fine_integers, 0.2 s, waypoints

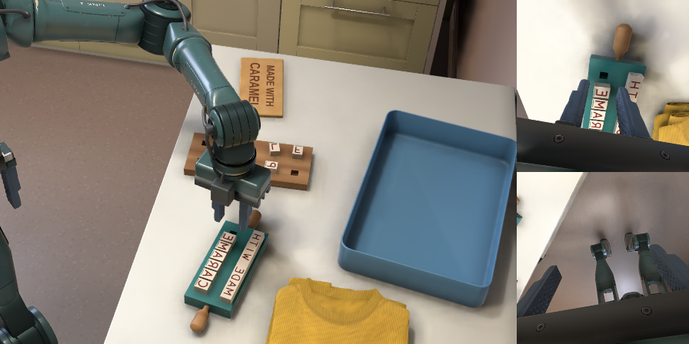R 412 57 325, 0 0 -100, 0 -100 0, 110. L 421 452 70, 0 0 -100, 89 46 0, 34. Camera 1152 -94 1120, -54 44 -72, 60 80 4
41245,5685,32464,-31412,7,4,11000,42131,45161,6979,16386,26796,-81,3366

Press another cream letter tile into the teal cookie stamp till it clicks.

41246,5719,32448,-31413,0,1,11000,39530,49125,7709,19208,24854,-54,3366
